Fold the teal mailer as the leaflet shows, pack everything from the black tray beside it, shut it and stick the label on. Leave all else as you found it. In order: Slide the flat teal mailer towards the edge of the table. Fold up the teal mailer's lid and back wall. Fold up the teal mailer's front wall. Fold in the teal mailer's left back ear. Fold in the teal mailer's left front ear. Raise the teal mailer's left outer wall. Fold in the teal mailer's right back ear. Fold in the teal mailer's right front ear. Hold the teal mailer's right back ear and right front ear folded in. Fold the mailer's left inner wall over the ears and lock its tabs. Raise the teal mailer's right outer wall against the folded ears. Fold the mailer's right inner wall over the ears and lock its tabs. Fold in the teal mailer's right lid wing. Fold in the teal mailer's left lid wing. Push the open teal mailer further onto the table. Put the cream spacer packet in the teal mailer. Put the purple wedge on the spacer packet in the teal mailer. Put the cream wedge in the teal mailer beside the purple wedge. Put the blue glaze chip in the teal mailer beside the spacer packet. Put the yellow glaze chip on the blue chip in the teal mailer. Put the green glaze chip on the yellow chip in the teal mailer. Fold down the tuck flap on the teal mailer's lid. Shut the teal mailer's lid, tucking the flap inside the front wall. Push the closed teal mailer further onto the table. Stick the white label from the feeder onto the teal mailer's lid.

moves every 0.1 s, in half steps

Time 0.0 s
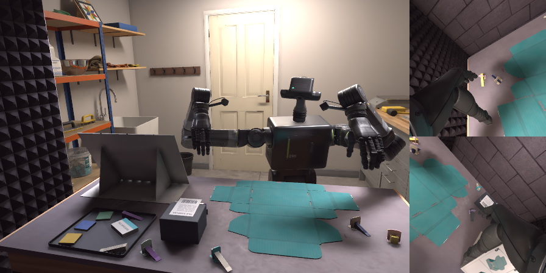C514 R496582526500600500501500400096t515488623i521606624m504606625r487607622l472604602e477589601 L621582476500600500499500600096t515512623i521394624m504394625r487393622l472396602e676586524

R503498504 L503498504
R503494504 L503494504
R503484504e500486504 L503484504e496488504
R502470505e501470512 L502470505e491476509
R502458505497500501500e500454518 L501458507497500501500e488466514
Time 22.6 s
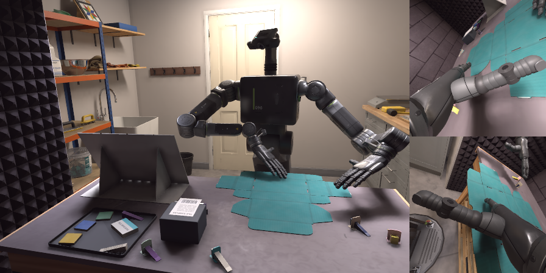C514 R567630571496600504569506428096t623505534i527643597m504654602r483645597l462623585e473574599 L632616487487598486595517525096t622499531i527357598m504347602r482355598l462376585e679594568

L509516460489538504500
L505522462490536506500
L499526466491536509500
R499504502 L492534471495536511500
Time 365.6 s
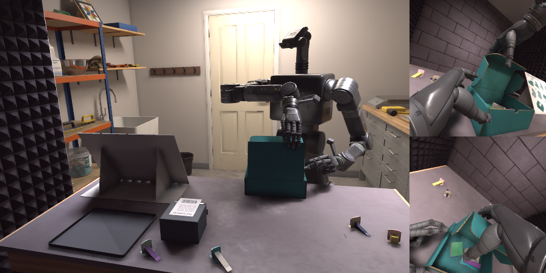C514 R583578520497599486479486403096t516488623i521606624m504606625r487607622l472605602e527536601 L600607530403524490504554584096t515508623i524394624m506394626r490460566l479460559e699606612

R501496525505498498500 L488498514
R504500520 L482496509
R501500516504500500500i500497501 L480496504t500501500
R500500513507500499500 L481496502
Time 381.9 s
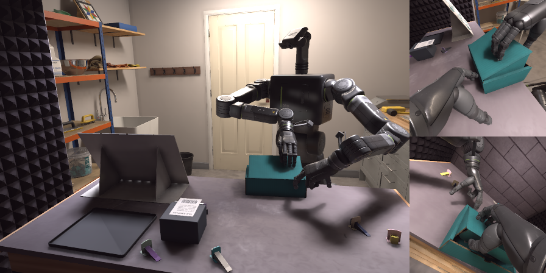C514 R584605534496597477482476405056t515516624i521586626m504588625r487584621l473584611e522553608 L594614499508590543599498484096t515512623i524394624m506394626r490460566l479460559e674576518

Rl499501499
R500504504508500497500t500507500i500496500m500495500r500499500l499500498
Rr500499500
Rt500507500i500496500
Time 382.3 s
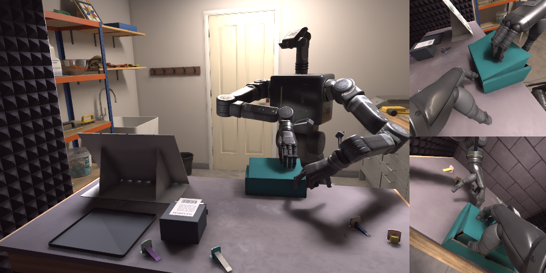C514 R584605534497598482482482403061t515512625i521586626m504589625r487584621l473581610e522552607 L594614499509590543599498484096t515512623i524394624m506394626r490460566l479460559e674576518

Rt500505500i500497500
R500502504t500504500i500498500m500496501
R501492512504500500500t500501500i500499500m500497501r500502500l500503500
R503478521t500495500i500504500m500502500r500507500l500509499
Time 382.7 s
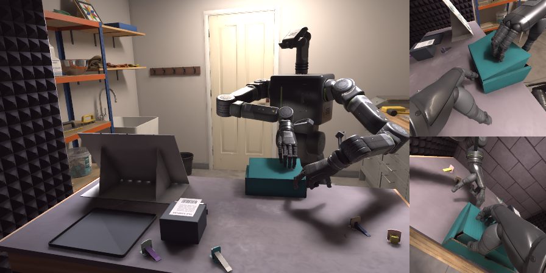C514 R585605535497598483482482403062t515511625i521586625m504590626r487583621l473583609e522552607 L594614499509590543599498484096t515512623i524394624m506394626r490460566l479460559e674576518

R505472534507500499500t500489500i500508500m500504500r500511500l500510499e496476500
R507474544t500488500i500508500m500506500r500510500l500510498
R510478547505500498500
R510482547505500498500r500502500l500503499
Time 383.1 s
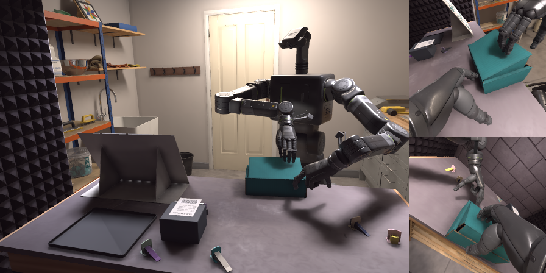C514 R586601541497599486482485403078t515501625i521594626m504594626r487594621l472594607e520548608 L594614499509590543599498484096t515512623i524394624m506394626r490460566l479460559e674576518

R507496539505500498500
R504514527507500499500
R502530519509500500500
R502534514512500499500
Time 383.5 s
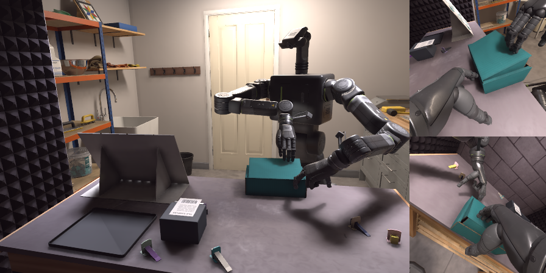C514 R587602548498600490481490402081t515499625i521594626m504595625r487595621l472596607e520550609 L594614499509590543599498484096t515512623i524394624m506394626r490460566l479460559e674576518

R503536513513500497500e506510496
R502534510515500496500 L502496501
R501524507513500497500m500497500 L510484480
L524468456
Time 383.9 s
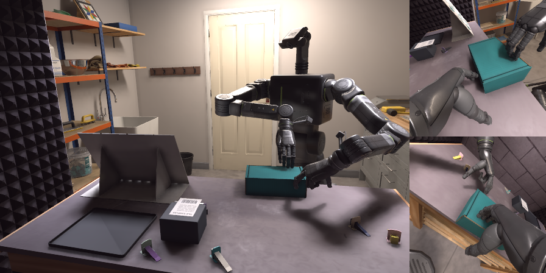C514 R587609549500600499481499402082t515499625i521595626m504596625r487595621l472596607e520551609 L595613498509590543599498484096t515512623i524394624m506394626r490460566l479460559e674576518

L551452456
R500500504500500500500m501497500 L577444476
R497490505490500502500 L594438496497500501500e583460504
R495478506478500504500m501497501 L598436509493500501500
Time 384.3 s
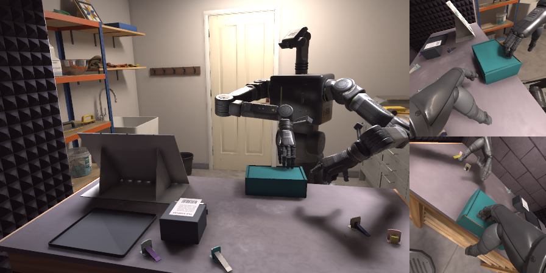C514 R587609549499600498481498402081t515499625i521595626m504594625r487595621l472596607e520552609 L608603491508590542599499484096t515512623i524394624m506394626r490460566l479460559e683569517

R481480497468500506500m500499501 L597436517488500501500
R469494491463500506500m499501500 L590436521486500502500
R457510487463500506500 L561454517487500503500
R456514485463500506500e480526535 L527476509
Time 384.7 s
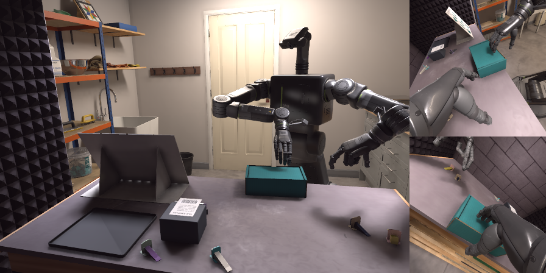C514 R582607547495597475482475405081t515499625i521595626m504594625r487595621l472596607e516555614 L625592494507594534599499484096t515512623i524394624m506394626r490460566l479460559e701559522

R457516483466500505500e484526532
R460514482470500505500
R466514483475500505500
R474510485480500504500
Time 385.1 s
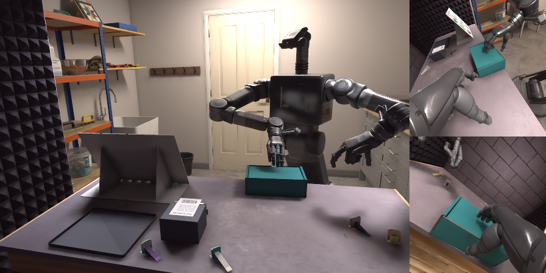C514 R574610542492589456483455412081t515499625i521595626m504594625r487595621l472596607e513560621 L626592494506594534599499484096t515512623i524394624m506394626r490460566l479460559e702558522

R487506491487500503500
hold
R499500502
hold
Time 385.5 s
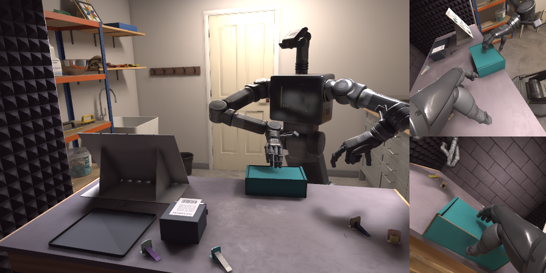C514 R572611540491587451484450415081t515499625i521595626m504594625r487595621l472596607e512562622 L626592494506594534599499484096t515512623i524394624m506394626r490460566l479460559e702558522

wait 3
R502496505
L500498504
hold
hold
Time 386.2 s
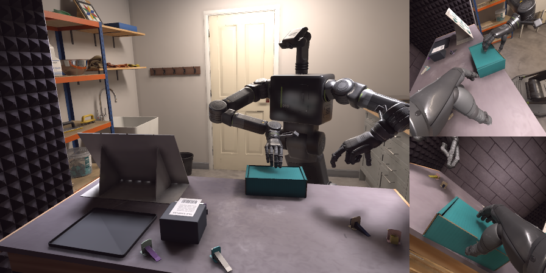C514 R572611541491587451484450415081t515499625i521595626m504594625r487595621l472596607e512562622 L626592494506594534599499484096t515512623i524394624m506394626r490460566l479460559e702558522

hold
R496498489
R495498475500498500500e507490486
R493496465e509488482
R492498462e509490482
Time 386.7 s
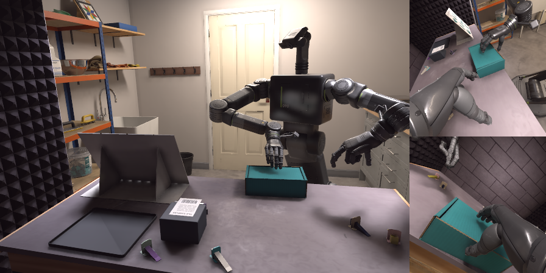C514 R572611537491587451485450415082t515498625i521595626m504594625r487595621l472596607e513560621 L626592494506594534599499484096t515512623i524394624m506394626r490460566l479460559e702558522

R491498460e512494481
R491498460t500502500e512494481 L498496504
R493496461e511496483
R493496465t500502499e511496483
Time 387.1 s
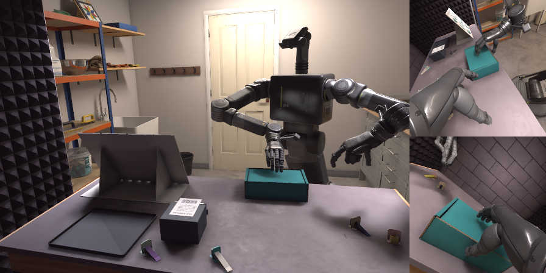C514 R570611528491587451485451414081t515498625i521595626m504594625r487595621l472596607e515559617 L626592494506594534599499484096t515512623i524394624m506394626r490460566l479460559e702558522

R497486487e505492491
R501474512501500498500e496484500
R501448521507500499500t500501500e489460499
R502428514514500498500t500499501e487436494
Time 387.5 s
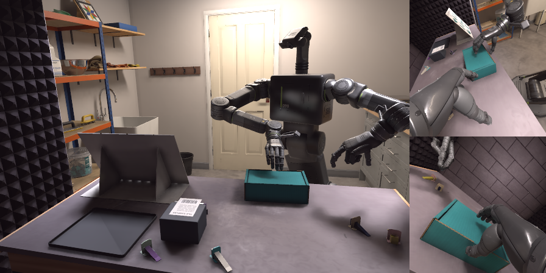C514 R570606528491588453484452414080t515500624i521595626m504594625r487595621l472596607e514555617 L625592494506594534599499484096t515512623i524394624m506394626r490460566l479460559e702558522

R501412507517500497500e492420489
R502414505518500496500e496420491
R502440505513500497500e499442493
hold
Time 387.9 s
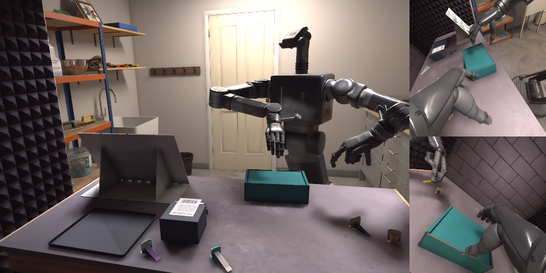C514 R570591529493592462483462409081t515499625i521595626m504594625r487595621l472596607e513541615 L626592494506594534599499484096t515512623i524394624m506394626r490460566l479460559e702558522

R500494504
hold
hold
Ri500501500 L501498503
Rt500498500i501503500m501502500r500492500l500498501
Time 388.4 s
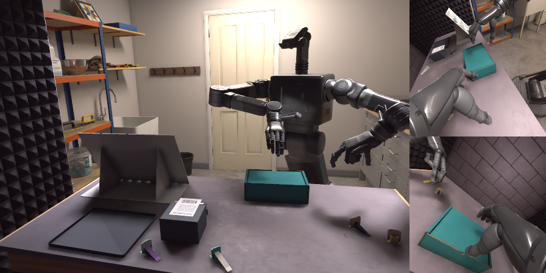C514 R570591529493593463483462409081t515499625i521595626m504594625r487595621l472596607e513541615 L626592494506594534599499484096t515512623i524394624m506394626r490460566l479460559e702558522

Rt500494499i502507499m501506500r501467491l502480504
Rt500491498i502507499m502510500r502449468l506452493
Rt500491498i502507499m502510500r502457451l507445466
Rt500494499i501505499r502480458l504466453
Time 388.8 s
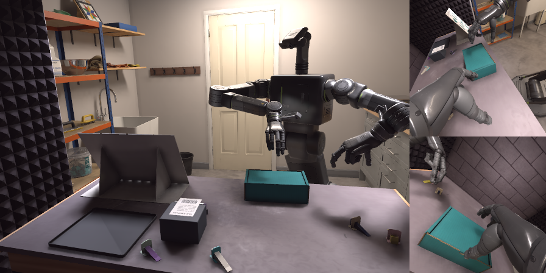C514 R570591529493593463483462409096t515491623i523603625m506604625r489545591l478548599e513541615 L626592494506594534599499484096t515512623i524394624m506394626r490460566l479460559e702558522

Rr501495476l501491462
Ri500501500l499502483
Rr500499496l500501494
hold
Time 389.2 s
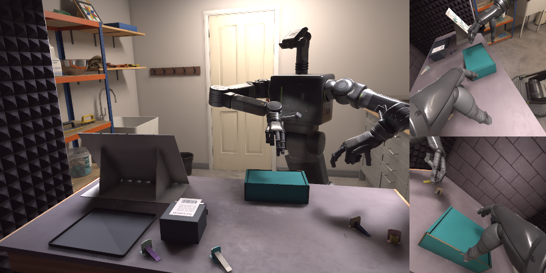C514 R570591529493593463483462409096t515488623i524606624m506606625r490540567l478539561e513541615 L626592494506594534599499484096t515512623i524394624m506394626r490460566l479460559e702558522

Rt500507501i500494501m500498500 L494498504t500493502i500502501m500502500
Rt500512501i500488501m500492500 L460498509500498500500t500487502i500508502m500507500
Rt500516501i500486501m500488500 L420500516499496502500t500484501i500512501m500511500
Rt500513500i500488500m500488500 L391502521498494504500t500488500i500512500m500511500
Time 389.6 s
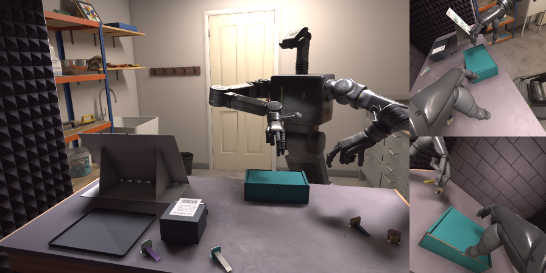C514 R570591529493593463483462409083t515499624i524594625m506599625r490540566l478539560e513541615 L619592495506594534599499485084t515500625i524402626m506401626r490460566l479460559e697562520

Rt500513500i500488500m500488500 L384502522498494504500t500491500i500510500m500511500
Rt500514500i500489500m500488500 L385502525498494504500t500489500i500511500m500512500
Rt500514500i500488500m500488500 L387500524496494503500t500486500i500512500m500512500
Rt500512500i500488500m500488500 L387500524496494503500t500488500i500510500m500512500
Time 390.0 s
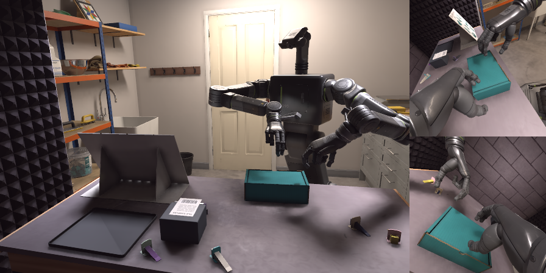C514 R570591529493593463483462409051t515516624i524580626m506584625r490540566l478539560e513541615 L596593499503594533599501489056t515487625i524416626m506415626r490460566l479460559e682568516

Rt500509500i500488500m500488500 L386500526496496503500t500490500i500511500m500512500
Rt500507500i500495500m500488500 L386500526494496504500t500491500i500512500m500512500
Rt500502500i500495500m500495500 L388498526492496503500t500491500i500513500m500513500
Rt500502500m500495500 L385496527490496502500t501492498i499505499m500505499
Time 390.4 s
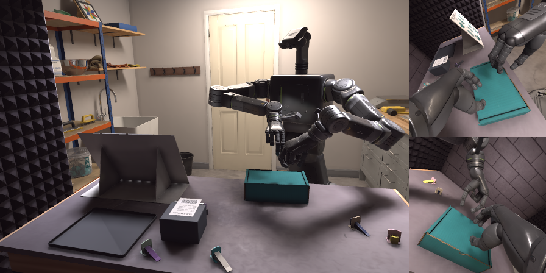C514 R570591529493593463483462409031t515525624i524570626m506571625r490540566l478539560e513541615 L576594503501595531600502492032t515476625i524429626m506428626r490460566l479460559e664571515

Rt501507499i500494499m500496499r500500499l501500499 L387496528490496502500t500500499i500502500m500502500e408494501
Rt500501500i500499500m500498500r500501500l501500500 L387496528490496502500t500497499i500503499m500503499e409488503
Rt500507498i500496499m500496499r500500499l500500499 L389494529487498503500t502482494i499512497m499511496r500500498l500500498
Rt500498500i500502500m500500501r500500501l500500501 L388494531486498502500t500499501i500502500m500502500r500500501l500501500
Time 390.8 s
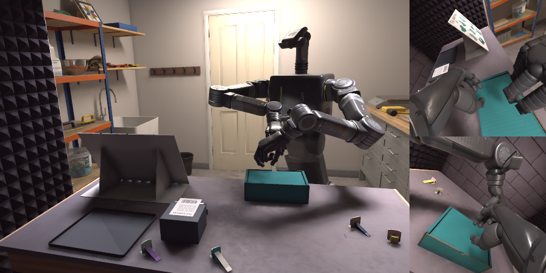C514 R570591529493593463483462409023t515528624i524566625m506567625r490540566l479539560e513541615 L551593508500597524600502494016t515468623i523437624m506437624r490460565l479460559e645570515

Rl500500501 L387492533484498501500t501491498i499505499m500505499r500500499l500500499
Rt500496501l501500500 L387490533482500500500t499510503i501495501m501495502r500500501l500500501
L389488534479500501500i501497501m500497501
Rl500500499 L389484538475502501500
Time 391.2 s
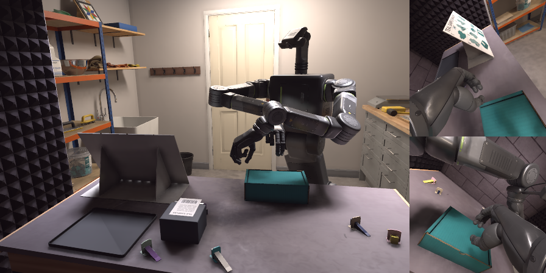C514 R570591529493593463483462409026t515527624i524567625m506567626r490540567l479539560e514541615 L529592513500599513600501494016t515468623i523437625m506436625r490460566l478461559e626565520

L395484539473502500500
L428486527479502501500
L469492513
L497498501497500501500
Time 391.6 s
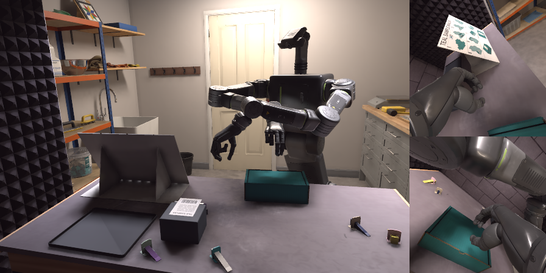C514 R570591529494593463483462409026t515526624i524567625m506567626r490540567l478539559e514540615 L514590518501600500600500492021t515471624i524435625m506435625r490460566l478461559e612559526

hold
hold
hold
hold
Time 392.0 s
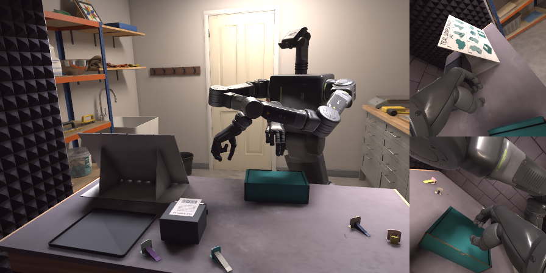C514 R570591529493593463483462409026t515526624i524567625m506567626r490540567l478539559e513541615 L514590518500600500600500492021t515471624i524435625m506435625r490460566l478461559e612559526

L502498501
hold
hold
hold
B500499502
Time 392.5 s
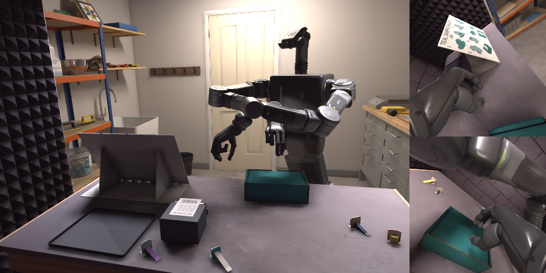C514 R570591529493593463483462409026t515526624i524567625m506567626r490540567l478539559e513541615 L514590518500600500600500492021t515471624i524435625m506435625r490460566l478461559e612559526

B499497510
B497492521
B496488533
B495484544
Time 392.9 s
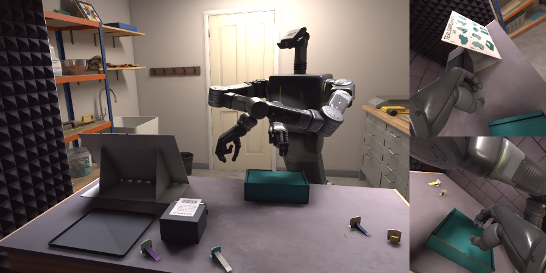C514 R575591529496593463489463408026t515526624i524567625m506567626r490540567l478539559e513541611 L519590514500600500600500498021t515471624i524435625m506435625r490460566l478461559e617559529

B494480554
B493477562
B493475568
B493472574
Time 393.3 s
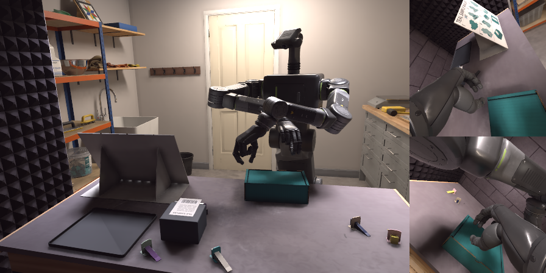C514 R588591531502593462505462408026t515526624i524567625m506567626r490540567l478539559e513540601 L536590506500600500599500516021t515471624i524435625m506435625r490460566l478461559e630559538

B493471577
B492471578
B492472577
B493473574
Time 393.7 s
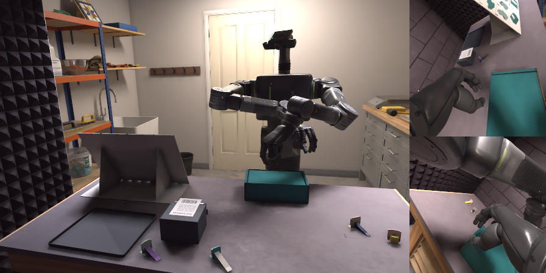C514 R604591536511593464527462411026t515526624i524567625m506567626r490540567l478539559e515541587 L559590501500600500592500539021t515471624i524435625m506435625r490460566l478461559e643559553

B493474571
B494476565
B494479557
B495482549
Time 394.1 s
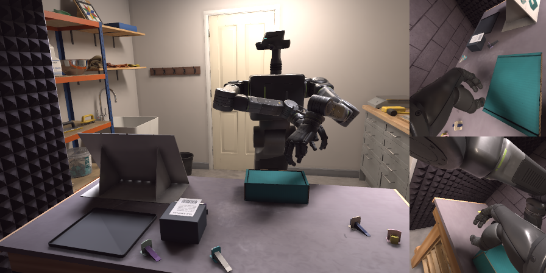C514 R617591544518593467544462418026t515526624i524567625m506567626r490540567l478539559e519541576 L580590500500600500583500556021t515471624i524435625m506435625r490460566l478461559e651559568

B496487537
B497491526
B498495515
hold
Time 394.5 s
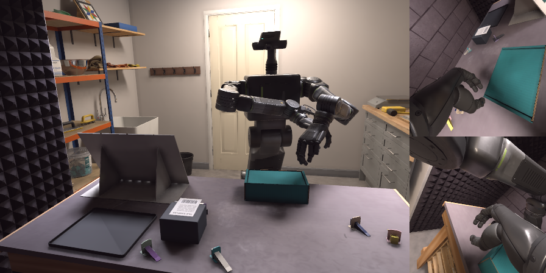C514 R621591547521593468550462422026t515526624i524567625m506567626r490540567l478539559e522541571 L588590501500600500578500563021t515471624i524435625m506435625r490460566l478461559e654559575

hold
hold
hold
hold
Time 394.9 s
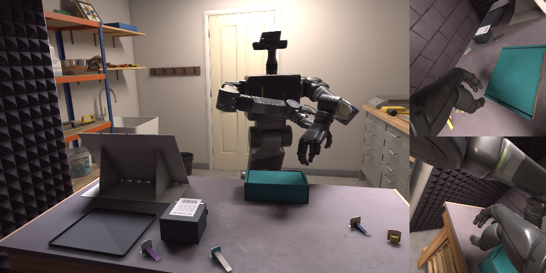C514 R622591548521593469551462422026t515526624i524567625m506567626r490540567l478539559e522541571 L589590501500600500578500563021t515471624i524435625m506435625r490460566l478461559e654559575

R463498484487494498500
R427498463475488496500
R397500450470488494500e382516535
R394500449471492492500e384518543
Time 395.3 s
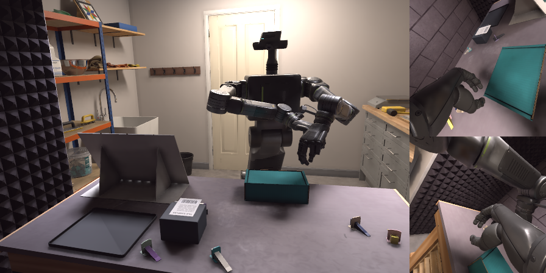C514 R611591541525587458554452431026t515526624i524568625m506567626r490540567l478539559e508543575 L589590501500600500578500563021t515471624i524435625m506435625r490460566l478461559e655559575

R394500449472498493500e393524549
R397502450474502494500e401528553
R398504453477504493500e413530557
R397504450479506492500
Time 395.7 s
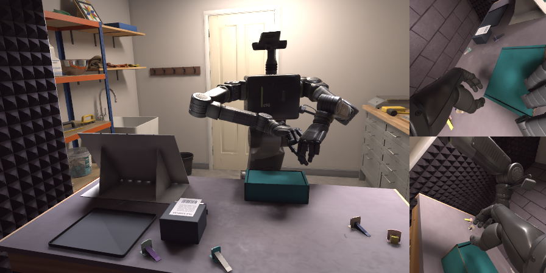C514 R591591531529577444551438441026t515526624i524568625m506567626r490540567l478539559e489547585 L589590501500600500578500563021t515471624i524435625m506435625r490460566l478461559e655559575

R397504450482510491500
R398502453482514491500e443530556
R397504455484516492500e453526553
R399504456485518490500e460524549
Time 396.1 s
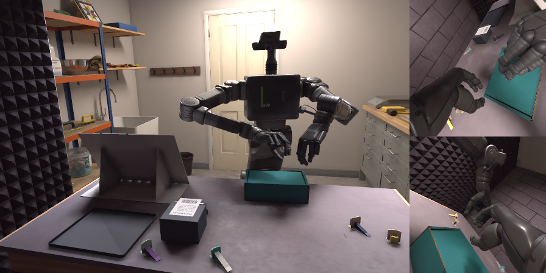C514 R570591520528569433543428445026t515526624i524568625m506567626r490540567l478539559e476553596 L589590501500600500578500563021t515471624i524435625m506435625r490460566l478461559e654559575

R397504455487520491500e466522546
R399506456487522491500e474522538
R399504456487526491500e480516530
R398506458489528490500
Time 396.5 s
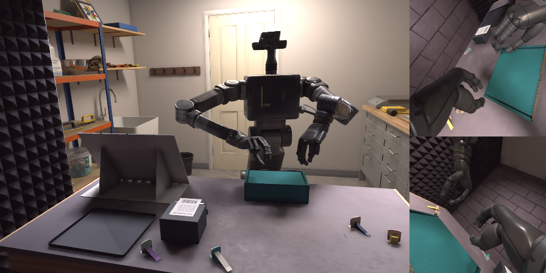C514 R549593511521561423530421446026t515526624i524568625m506567626r490540567l478539559e471557604 L589590501500600500578500563021t515471624i524435625m506435625r490460566l478461559e654559575

R400504459489530490500
R400504459491532491500
R400506459490534493500e500510504
R398506458492536494500e502506501
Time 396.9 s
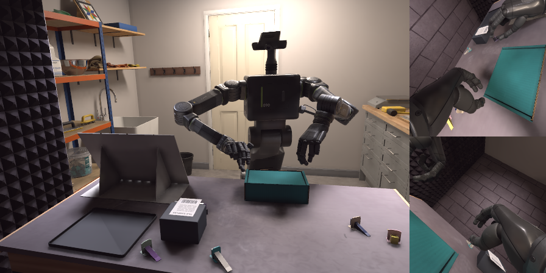C514 R528594502508555417513416447026t515526624i524568625m506567626r490540567l478539559e469560607 L589590501500600500578500563021t515471624i524435625m506435625r490460566l478461559e655559575

R401506461492536494500e507510495
R403504462492538494500e511514492
R406506464494540495500e516516486
R409506463495540497500e521516481
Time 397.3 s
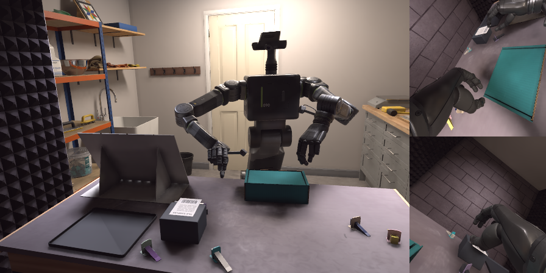C514 R510595495492551414498414449026t515526624i524568625m506567626r490540567l478539559e471562606 L589590501500600500578500563021t515471624i524435625m506435625r490460566l478461559e655559575

R414506466495540497500e525516477
R421506467494540499500
R429504471496540500500
R438502476497538501500
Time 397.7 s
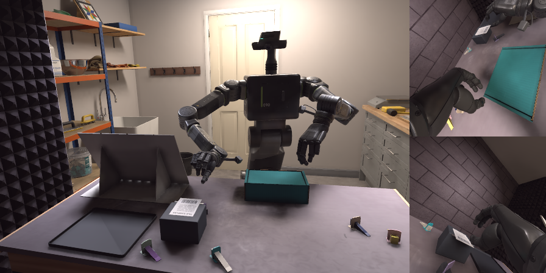C514 R490597487467548418482412456026t515526624i524568625m506567626r490540567l478539559e476565602 L589590501500600500578500563021t515471624i524435625m506435625r490460566l478461559e655559575

R464498486497526501500
R487498495
hold
hold
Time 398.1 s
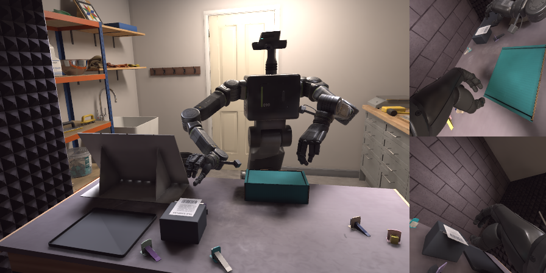C514 R485598485458547422478412459026t515526624i524568625m506567626r490540567l478539559e479567599 L589590501500600500578500563021t515471624i524435625m506435625r490460566l478461559e655559575

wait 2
R504496502
R506494501 L504498502
R506494501 L505496503
hold
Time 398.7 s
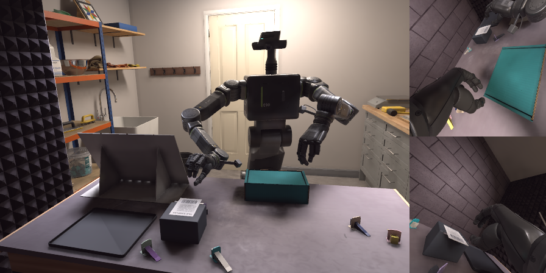C514 R485597485458547422478412459026t515526624i524568625m506567626r490540567l478539559e479567599 L589590501500600500578500563021t515471624i524435625m506435625r490460566l478461559e655559575

R504496502
hold
hold
R497522492
R492548480
